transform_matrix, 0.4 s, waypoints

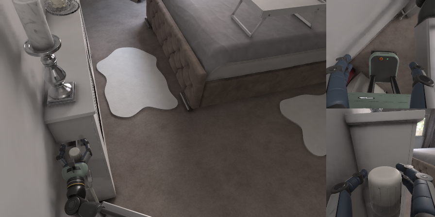R 863 -261 772, 70 -72 0, -72 -70 0, 65, tips 0 -39 148, 12 42 148, -12 42 148. L 479 74 927, 1 0 -100, 0 -100 0, 126, tips 0 75 145, 12 -74 147, -12 -74 147. Camera 347 34 1612, 28 -59 -76, -88 -47 5
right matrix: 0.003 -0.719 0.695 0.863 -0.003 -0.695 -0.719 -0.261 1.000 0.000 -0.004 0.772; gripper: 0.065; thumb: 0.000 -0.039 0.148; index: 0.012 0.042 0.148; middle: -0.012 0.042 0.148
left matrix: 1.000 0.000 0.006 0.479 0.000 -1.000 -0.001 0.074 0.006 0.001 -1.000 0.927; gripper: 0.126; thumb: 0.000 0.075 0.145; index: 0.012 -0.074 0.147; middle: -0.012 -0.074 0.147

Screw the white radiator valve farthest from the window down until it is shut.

right matrix: 0.003 -0.714 0.700 0.863 -0.002 -0.700 -0.714 -0.261 1.000 0.000 -0.004 0.772; gripper: 0.000; thumb: 0.000 0.037 0.133; index: 0.012 0.010 0.156; middle: -0.012 0.010 0.155
left matrix: 1.000 0.000 0.007 0.478 0.000 -1.000 -0.001 0.074 0.007 0.001 -1.000 0.927
